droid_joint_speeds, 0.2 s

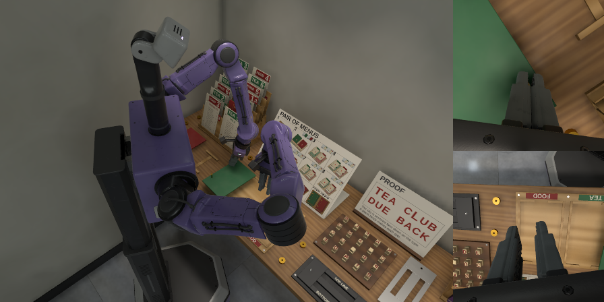R joints 122 40 70 122 -28 -111 72, 360 -136 307, -14 -19 -97, -64 77 -6, 20. L joints 123 12 14 117 -34 -39 35, 340 215 67, -30 8 -95, 30 95 -2, 5. Torso joints 832. Base. Camera 67 -757 1177, 17 68 -72, 97 -24 0

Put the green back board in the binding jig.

[0.00, -0.01, 0.00, -0.01, 0.00, 0.00, 0.00, 0.79, -0.33, -0.27, 0.44, -0.64, 0.40, -0.42, 0.26, 1.00, 0.000, 0.000, 0.000, 0.00]
